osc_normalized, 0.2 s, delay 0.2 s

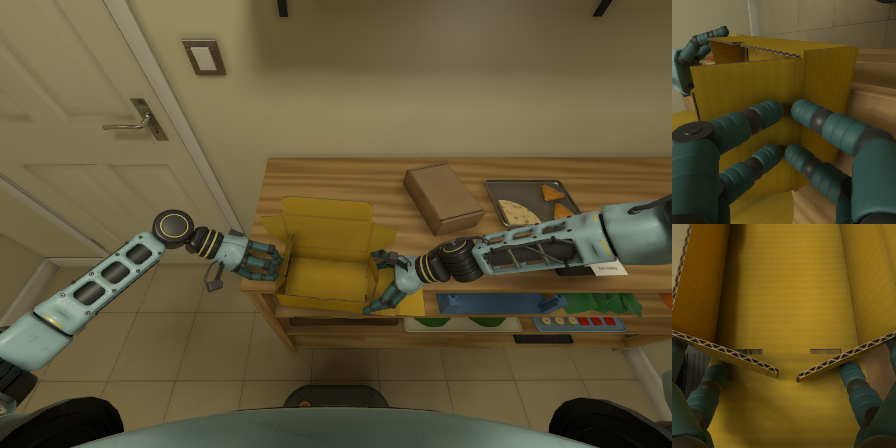R 382 -89 890, 7 71 -70, 100 -10 0, 112, tips 19 -72 128, 19 76 125, -19 53 134, -19 -54 134. L 393 141 947, -7 -79 -61, 6 61 -79, 5, tips 18 13 129, 19 -8 127, -19 -9 127, -19 9 128. Base. Head 0 54. Camera 122 0 1501, 58 0 -81, 0 -100 0

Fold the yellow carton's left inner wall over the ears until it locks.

[0.000, 0.003, 0.000, 0.000, 0.000, 0.000, -1.00, 0.000, 0.000, 0.000, 0.000, 0.000, 0.000, 0.000, 0.000, 0.000, 0.000, 0.000, 0.000, 0.001, 0.003, -0.001, 0.000, 0.000, 0.000, 0.56, 0.000, 0.000, 0.000, 0.000, -0.033, 0.008, 0.000, -0.030, 0.005, 0.000, 0.000, 0.000, 0.000, 0.000, 0.000, 0.000, 0.000]
